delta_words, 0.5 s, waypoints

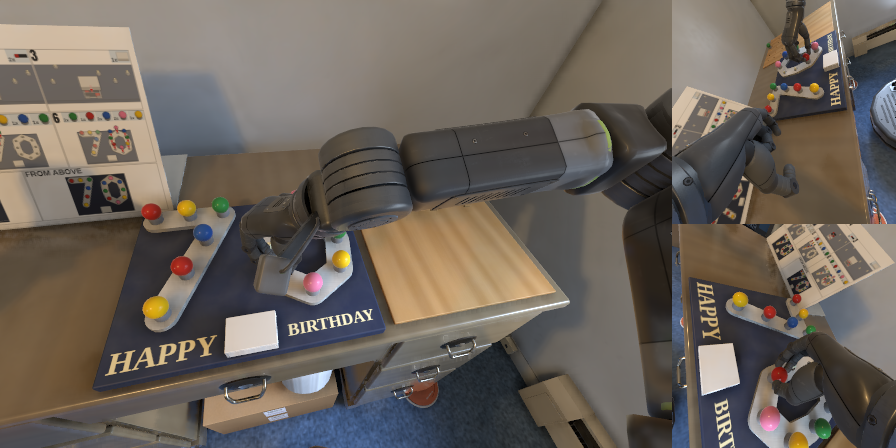R -62 346 222, 0 100 0, -86 0 51, 18, tips 15 30 124, 25 62 125, 6 63 125, -10 43 56, -22 42 51. L -408 259 119, 0 100 0, -74 0 -68, 32, tips 16 -15 108, 16 -79 109, 6 -44 74, -10 -40 66, -21 -39 59. Base. Head -15 33. Camera 411, 6 75 66, 100 -8 0

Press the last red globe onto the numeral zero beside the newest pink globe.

R down 12 near 1 close 15t502523493i498489496m500489495r500500500l500500500 L right 0 open 1t500500501i500499500m500500500r500500500l500500500 B500500500 E500500
